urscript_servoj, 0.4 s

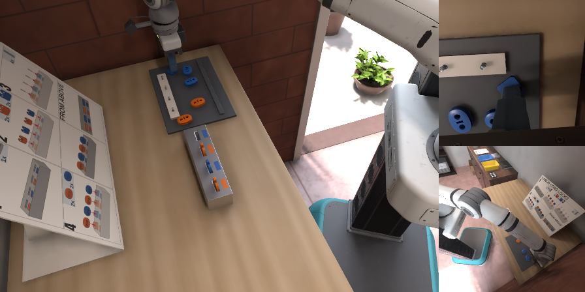R joints 111 70 49 0 61 -55, -200 -686 25, 0 -1 -100, -83 -56 0, 0. Torso joints 501. Base. Camera 542 -318 664, -60 -20 -78, -26 97 -5
servoj([1.9351, 1.2220, 0.8476, 0.0062, 1.0650, -0.9664])
rq_move(255)
set_torso([0.501])
set_base([0.000, 0.000, 0.0000])

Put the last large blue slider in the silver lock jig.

servoj([1.9370, 1.2126, 0.8613, 0.0071, 1.0629, -0.9114])
set_base([0.000, 0.000, -0.0002])
